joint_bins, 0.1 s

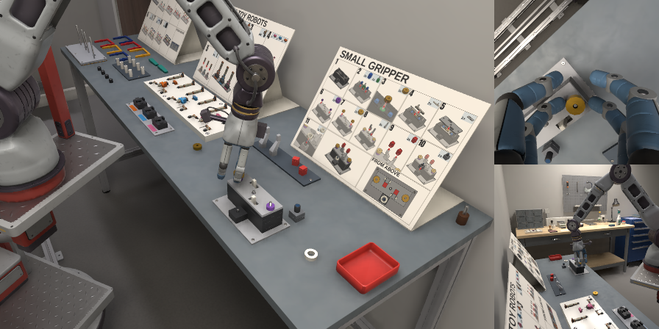R joints -26 32 112 2 49 -85, 679 210 82, -20 -7 -98, -33 94 0, 31, tips 19 -23 146, 18 24 146, -18 23 146, -18 -23 146. Torso joints 439. Camera 1029 -471 619, -34 75 -56, 91 41 0

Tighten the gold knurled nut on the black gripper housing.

128 128 128 128 128 128 63 128 128 128 128 128 128 128 128 128 128 128 128 128
